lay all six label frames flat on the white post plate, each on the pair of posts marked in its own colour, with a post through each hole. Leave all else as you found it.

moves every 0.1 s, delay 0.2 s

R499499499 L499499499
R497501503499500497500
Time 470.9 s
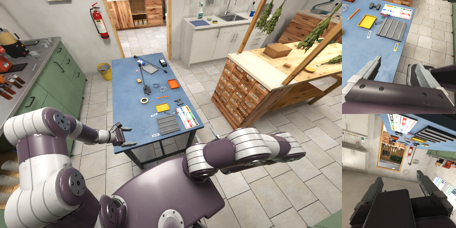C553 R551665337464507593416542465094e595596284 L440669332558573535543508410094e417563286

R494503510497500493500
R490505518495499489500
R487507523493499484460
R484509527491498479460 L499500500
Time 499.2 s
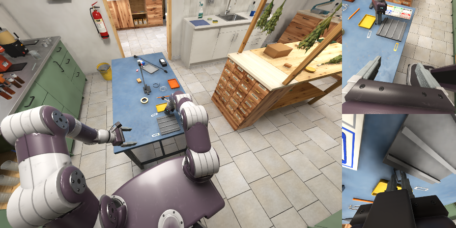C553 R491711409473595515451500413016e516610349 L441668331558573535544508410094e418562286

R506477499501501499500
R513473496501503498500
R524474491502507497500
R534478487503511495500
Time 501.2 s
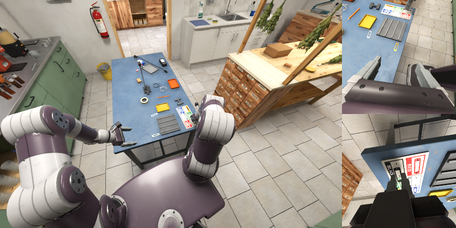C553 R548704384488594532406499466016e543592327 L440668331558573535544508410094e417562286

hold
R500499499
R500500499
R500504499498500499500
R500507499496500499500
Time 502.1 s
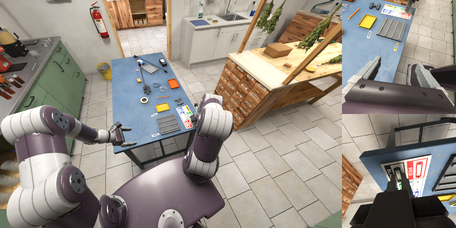C553 R548708384489595528406499466016e544594331 L440668331558573535544508410094e417562286

hold
hold
R499500498
R499501498
R500501498
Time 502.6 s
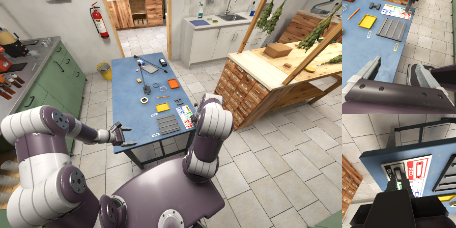C553 R548708384489595528406499466016e544594332 L440668331558573535544508410094e417562286

R500502499
hold
hold
R500499499500500500510
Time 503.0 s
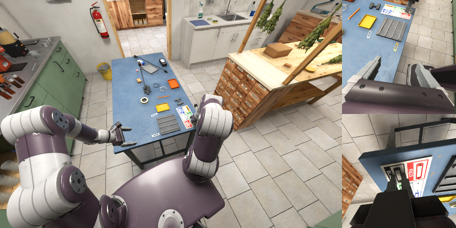C553 R548709384489595528406499466016e544595332 L440668331558573535544508410094e417562286

R500499499500500500508
hold
hold
hold
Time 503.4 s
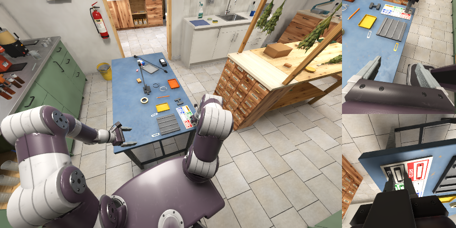C553 R548709384489596528406499466024e544595332 L440668331558573535544508410094e417562286

hold
R499492498
R497484498500499500500
R491479496500496499500
R484478493501493497506
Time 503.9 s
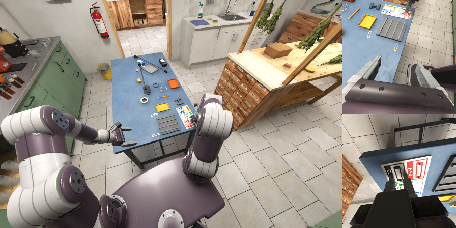C553 R547707383489595528406499465024e544594331 L440668331558573535544508410094e417562286

R473481489502489496500
R463485485502484495500
R457489483502479493500
R453493482502475493500
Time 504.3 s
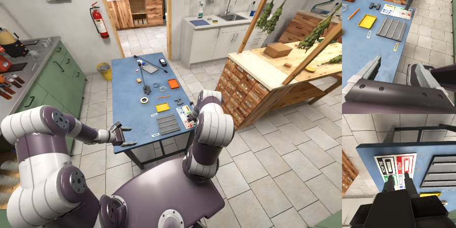C553 R538699380490595528412505453030e539586328 L440668331558573535543508410094e417562286

R451496481500472494500e475493490
R451497480499470494500e476495493
R451499480497468496500
R450500479496467498500
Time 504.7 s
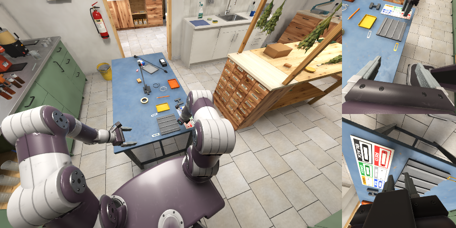C553 R518696373490596526437514423030e527581323 L441668331558573535543508410094e418562287

R450501479495468501500
R450501479494468503500
R450502479494470505500
R451503478493472507500
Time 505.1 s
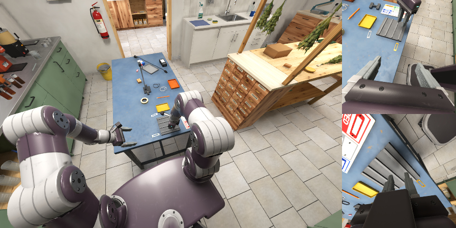C553 R497697364483598514481510402030e517581322 L441669331558573535544508410094e417562287

R455504480494476508500
R460505483495481507500
R469505487496487506500
R478505491497491505500
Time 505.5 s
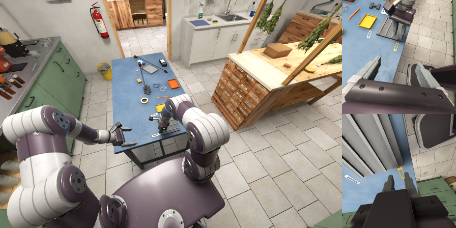C553 R476699356473596496520502402030e509586322 L441669331558573535544508410094e418562287

R487507494499494504500
R493507496
R497504497500499501500
R499501499
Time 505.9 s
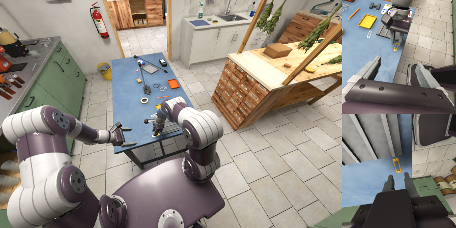C553 R468702352469594489532500405030e505591323 L441669331558573535544508410094e418562287

hold
hold
R500508500499500501495
R499516500
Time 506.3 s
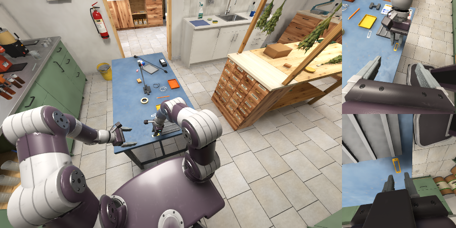C553 R467703352468594489532500405030e505592323 L441669331558573535544508410094e418562287

R500516500
R500512500
R500508499
R500505499
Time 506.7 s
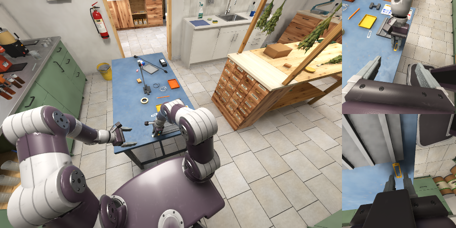C553 R467709352467594488532499405025e504597325 L441669331558573535544508410094e418562287

hold
hold
hold
R500501499500500500488
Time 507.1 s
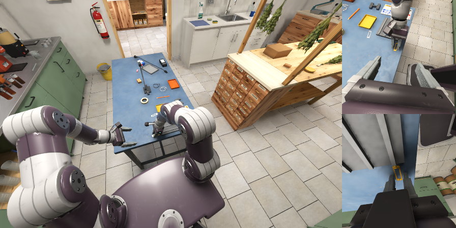C553 R466711353467594488532500405025e504599326 L441669331558573535544508410094e418562287

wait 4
R500501499500500500496
hold
hold
R501493500
R503485501
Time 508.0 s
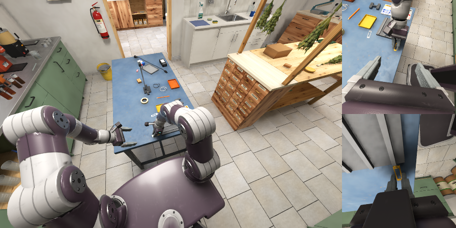C553 R466711353467594488532499405016e503599326 L441669331558573535544508410094e417562287

R508478507501503499500
R515476513502506498500
R523478522503511496500
R530481531504516494500
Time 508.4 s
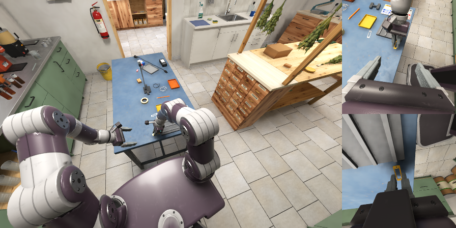C553 R468707353467594489532500405016e505594324 L441669331558573535543508410094e418562287

R535485537506521493500
R538488540507524493500
R540490541507527495500
R540492541507529497500
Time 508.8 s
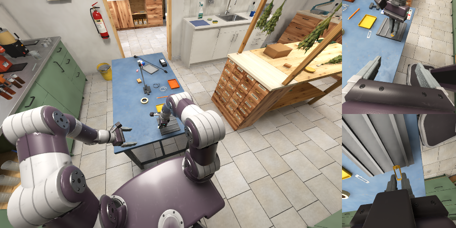C553 R480697367473596503508505400016e510586326 L441669331558573535544508410094e417562287

R540494540506530499500
R540495540506531500500
R539497540505531502500
R539498540503530505500
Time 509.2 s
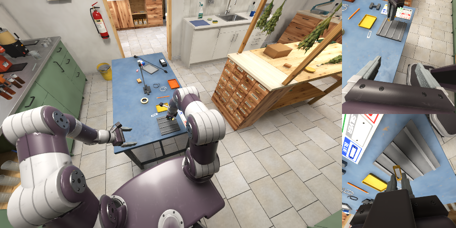C553 R498694385482596520466513407016e517584331 L441669331558573535544508410094e417562287

R540499540502528506500
R539501539501526507500
R538505537499524507500
R536508535498522507500
